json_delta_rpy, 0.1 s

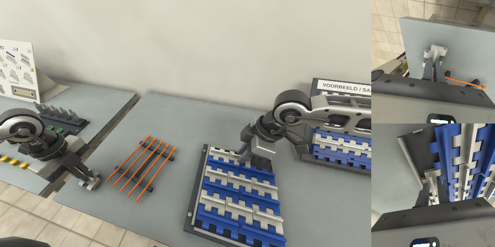R 393 -120 62, 2 21 -98, -99 12 0, 21. L 257 344 37, -4 -20 -98, 98 -21 0, 5. Base. Head 10 45. Camera 120 14 452, 70 12 -71, 17 -99 0

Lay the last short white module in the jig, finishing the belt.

{"right": {"position": {"x": 0.1, "y": -0.1, "z": 6.3}}, "left": {"position": {"x": 3.3, "y": -12.2, "z": 11.0}, "grip": 0.00}}
